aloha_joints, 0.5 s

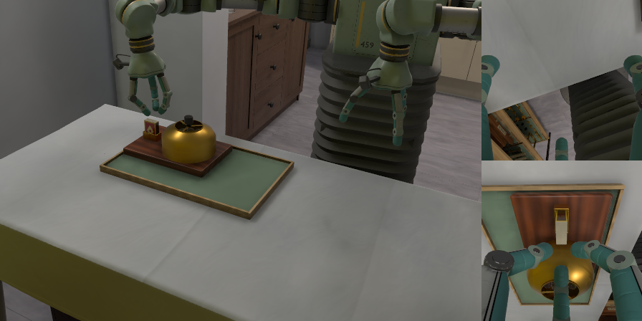R joints 94 73 -91 79 -115 109 10, 463 -520 873, 3 18 -98, -78 62 9, 25, tips 0 -21 147, 19 10 147, -17 9 146. L joints 103 19 -92 103 -113 109 -41, 451 34 931, 0 0 -100, 0 -100 0, 142, tips 0 82 147, 71 -41 147, -71 -41 147. Torso joints 264. Base. Camera 1531 49 1408, -83 -26 -49, -32 95 4
[1.794, 0.336, -1.608, 1.800, -1.968, 1.895, -0.720, 1.00, 0.000, 0.082, 0.147, 0.071, -0.041, 0.147, -0.071, -0.041, 0.147, 1.633, 1.283, -1.591, 1.386, -1.999, 1.897, 0.174, 0.17, 0.000, -0.021, 0.147, 0.019, 0.010, 0.147, -0.017, 0.009, 0.146, 0.264, 0.000, 0.000, 0.000]

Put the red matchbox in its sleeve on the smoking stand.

[1.794, 0.336, -1.608, 1.800, -1.968, 1.894, -0.720, 1.00, 0.000, 0.082, 0.147, 0.071, -0.041, 0.147, -0.071, -0.041, 0.147, 1.674, 1.278, -1.594, 1.382, -2.023, 1.953, 0.152, 0.22, 0.000, -0.025, 0.147, 0.022, 0.013, 0.147, -0.022, 0.013, 0.146, 0.264, 0.000, 0.000, 0.000]
